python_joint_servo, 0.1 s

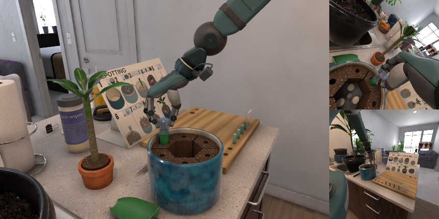R joints -52 33 103 7 0, 419 487 1103, 0 0 -100, 61 79 0, 19, tips 14 28 124, 24 59 126, 7 64 125. Torso joints 790. Base. Camera -84 759 1358, 82 -45 -36, -49 -87 -3
arm.servo_j([-0.910, 0.574, 1.791, 0.130, 0.000])
arm.gripper.move(0.019)
arm.move_thumb(0.014, 0.028, 0.124)
arm.move_index(0.024, 0.059, 0.126)
arm.move_middle(0.007, 0.064, 0.125)
torso.move(0.790)
base.move(0.000, 0.000, 0.000)

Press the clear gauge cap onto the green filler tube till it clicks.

arm.servo_j([-0.910, 0.587, 1.790, 0.118, 0.000])
arm.gripper.move(0.004)
arm.move_thumb(0.019, 0.059, 0.113)
arm.move_index(0.020, 0.043, 0.119)
arm.move_middle(0.005, 0.049, 0.118)
